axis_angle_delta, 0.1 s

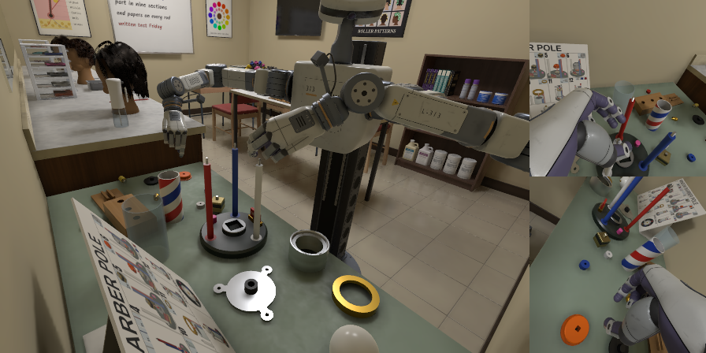R 441 -358 117, 6 -2 -100, 44 90 1, 15, tips 15 25 124, 16 68 125, 6 43 74, -10 40 66, -22 39 59. L 509 80 270, -11 -70 -71, -99 15 0, 28, tips 15 -25 125, 23 -68 126, 6 -68 125, -10 -40 66, -21 -39 60. Base. Camera 932 446 470, -69 -58 -44, -66 75 5

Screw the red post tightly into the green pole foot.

right position: -1.8 -1.9 -0.9; rotation: -0.17 0.01 0.98 4.1; thumb: 0.0 0.0 0.0; index: 0.0 0.0 0.0; middle: 0.0 0.0 0.0; ring: 0.0 0.0 0.0; little: 0.0 0.0 0.0
left position: 0.0 0.0 0.0; thumb: 0.0 0.0 0.0; index: 0.0 0.0 0.0; middle: 0.0 0.0 0.0; ring: 0.0 0.0 0.0; little: 0.0 0.0 0.0
